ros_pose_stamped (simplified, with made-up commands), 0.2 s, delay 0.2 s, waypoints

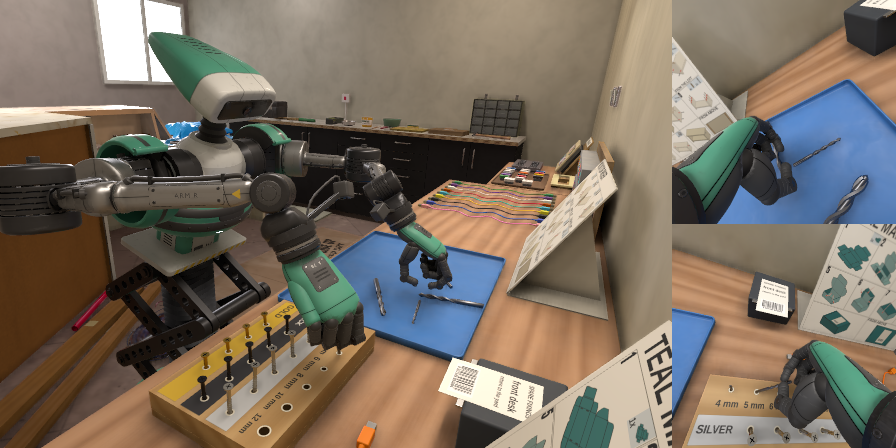R 629 -301 91, -11 27 -96, 92 -33 -20, 0, tips 18 37 106, 19 53 108, 7 44 67, -10 41 60, -21 40 54. L 656 13 38, 1 -6 -100, -98 -18 0, 9, tips 18 -30 106, 18 -64 108, 7 -44 74, -10 -40 66, -22 -40 59. Base. Camera 862 -737 426, -46 83 -32, 87 49 4
right_pose: {position: {x: 0.6292, y: -0.3009, z: 0.0908}, orientation: {x: -0.814, y: -0.561, z: -0.034, w: 0.145}}
right_gripper: {position: 0.0000}
right_thumb: {thumb_x: 0.0175, thumb_y: 0.0371, thumb_z: 0.1063}
right_index: {index_x: 0.0195, index_y: 0.0525, index_z: 0.1084}
right_middle: {middle_x: 0.0067, middle_y: 0.0444, middle_z: 0.0672}
right_ring: {ring_x: -0.0097, ring_y: 0.0409, ring_z: 0.0604}
right_little: {little_x: -0.0215, little_y: 0.0404, little_z: 0.0541}
left_pose: {position: {x: 0.6564, y: 0.0135, z: 0.0376}, orientation: {x: 0.769, y: -0.638, z: 0.023, w: 0.021}}
left_gripper: {position: 0.0089}
left_thumb: {thumb_x: 0.0176, thumb_y: -0.0299, thumb_z: 0.1062}
left_index: {index_x: 0.0177, index_y: -0.0636, index_z: 0.1075}
left_middle: {middle_x: 0.0067, middle_y: -0.0439, middle_z: 0.0738}
left_ring: {ring_x: -0.0102, ring_y: -0.0399, ring_z: 0.0659}
left_little: {little_x: -0.0218, little_y: -0.0395, little_z: 0.0590}
base: {forward: 0.0000, left: 0.0000, turn_left: 0.000}

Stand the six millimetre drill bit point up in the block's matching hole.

right_pose: {position: {x: 0.6226, y: -0.2819, z: 0.0960}, orientation: {x: -0.823, y: -0.567, z: 0.003, w: -0.007}}
right_thumb: {thumb_x: 0.0178, thumb_y: 0.0400, thumb_z: 0.1050}
right_index: {index_x: 0.0194, index_y: 0.0487, index_z: 0.1063}
right_middle: {middle_x: 0.0067, middle_y: 0.0444, middle_z: 0.0673}
right_ring: {ring_x: -0.0100, ring_y: 0.0412, ring_z: 0.0600}
right_little: {little_x: -0.0207, little_y: 0.0403, little_z: 0.0549}
left_pose: {position: {x: 0.6597, y: -0.0175, z: 0.0111}, orientation: {x: 0.769, y: -0.639, z: 0.022, w: 0.024}}
left_gripper: {position: 0.0069}
left_thumb: {thumb_x: 0.0176, thumb_y: -0.0305, thumb_z: 0.1062}
left_index: {index_x: 0.0180, index_y: -0.0624, index_z: 0.1065}
left_middle: {middle_x: 0.0067, middle_y: -0.0437, middle_z: 0.0732}
left_ring: {ring_x: -0.0103, ring_y: -0.0408, ring_z: 0.0653}
left_little: {little_x: -0.0211, little_y: -0.0396, little_z: 0.0585}
base: {forward: -0.0001, left: -0.0005, turn_left: 0.000}
